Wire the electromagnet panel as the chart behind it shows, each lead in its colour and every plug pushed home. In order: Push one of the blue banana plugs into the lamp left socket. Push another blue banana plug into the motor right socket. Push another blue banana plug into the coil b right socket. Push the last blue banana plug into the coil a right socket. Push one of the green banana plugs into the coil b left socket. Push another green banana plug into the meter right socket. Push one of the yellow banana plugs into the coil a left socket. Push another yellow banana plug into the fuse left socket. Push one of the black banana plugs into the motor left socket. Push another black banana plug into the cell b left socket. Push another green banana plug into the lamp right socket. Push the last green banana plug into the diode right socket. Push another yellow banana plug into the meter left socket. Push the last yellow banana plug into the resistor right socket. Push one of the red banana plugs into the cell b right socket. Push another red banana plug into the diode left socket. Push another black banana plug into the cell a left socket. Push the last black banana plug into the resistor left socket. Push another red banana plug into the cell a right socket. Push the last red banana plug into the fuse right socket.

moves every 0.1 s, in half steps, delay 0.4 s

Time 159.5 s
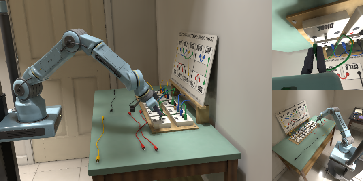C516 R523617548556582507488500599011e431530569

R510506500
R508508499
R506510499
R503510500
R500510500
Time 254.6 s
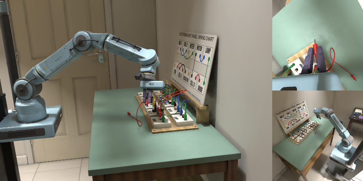C516 R506599542486587453404500529011e438532589

R496480610520528488500
R496484607520530488500
R497488606520528485500
R499492597518528484500
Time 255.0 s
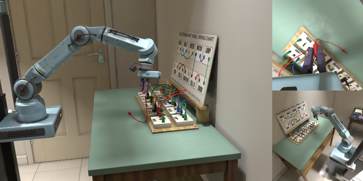C516 R505592566484594471412500548011e435525595

R500496595517528483500
R501500591517528483500
R503504582515528481500
R504508578515528481500
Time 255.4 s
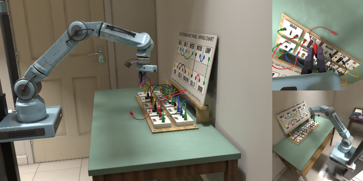C516 R504589586489598486423500563011e430520601

R506512572514528480500
R507516565512528479500
R508520560510528478500
R508522553510528478500
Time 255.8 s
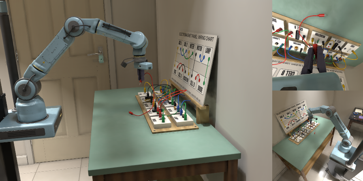C516 R504589608502600501440500580011e424514607

R511526547509528476500
R511530540507530475500
R511530534506528477500
R512534530506528477500
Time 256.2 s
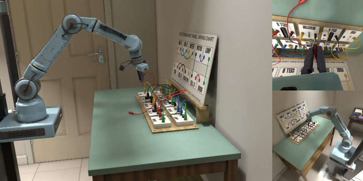C516 R505592623519598509458500591011e420511612

R514538524503528477500
R515542520502526476500
R517550514501518480500
R518556509500510484500
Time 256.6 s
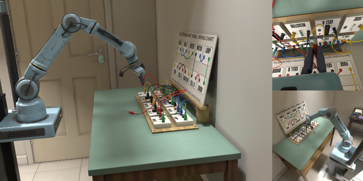C516 R508598632538592508478500598011e418511619

R516552505
R512540504
R509524502
R504514501
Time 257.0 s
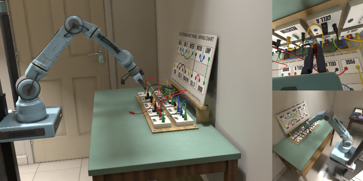C516 R511607636554584502496500600011e419515629

hold
hold
hold
hold
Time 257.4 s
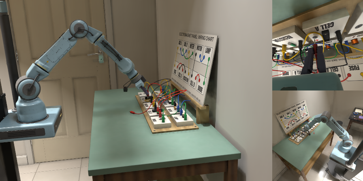C516 R514616637557582501498500600011e424520632

hold
hold
R507502501
R513502500
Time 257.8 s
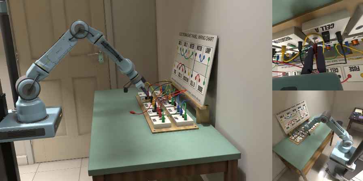C516 R514617637557582501497500600011e424521632

R513504500
R510504500
R506506499
R503508500
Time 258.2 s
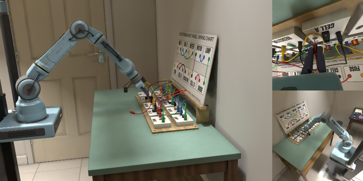C516 R514617637557582501497500600011e425521632

R500510500
R500510500
R500510500
R500508500
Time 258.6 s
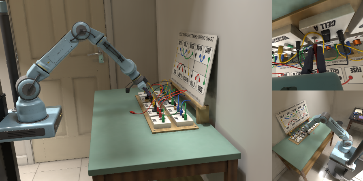C516 R517618637557582501497500600011e426523632

hold
hold
hold
R500516500
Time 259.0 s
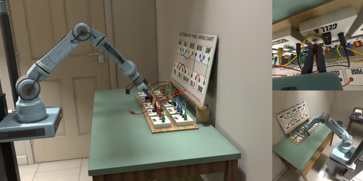C516 R517620637557582501497500600011e427524632

R500526500
R500532500
R500536500
R500534500
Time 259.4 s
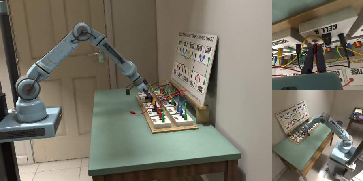C516 R517620637557582501497500600011e427524632

R500528500
hold
R500526500
R500514500
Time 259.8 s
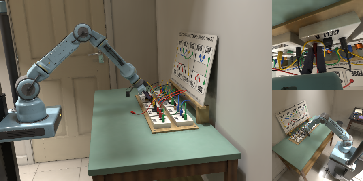C516 R517623637558581501497500600011e429525632

R500504500
R500502500
hold
hold
R500502500500500503510
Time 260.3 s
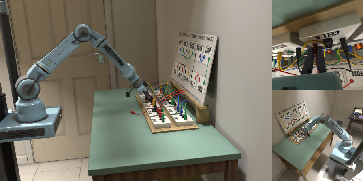C516 R517623637558581501497500600011e428525632

R500502500500500503505
R500502500500500500500
hold
hold
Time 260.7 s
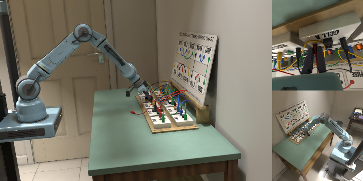C516 R517623637557582501497500600011e428525632

hold
R490484500500500503500
R480468502499500504500
R471456505500500513500
R468452505500500526500
